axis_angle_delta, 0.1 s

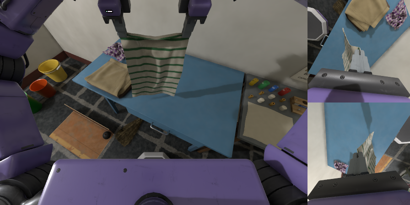R 524 -116 1219, 28 0 -96, -96 0 -28, 3. L 525 111 1219, 27 0 -96, 96 0 27, 3. Base. Head 0 60. Camera 112 0 1436, 50 0 -86, 0 -100 0

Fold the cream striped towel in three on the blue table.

right position: 0.4 0.0 -0.2; rotation: 0.07 1.00 0.07 0.2; gripper: 0.5
left position: 0.4 0.0 -0.2; rotation: -0.02 0.98 0.21 0.2; gripper: 0.1
base: -1.5 0.0 0.0
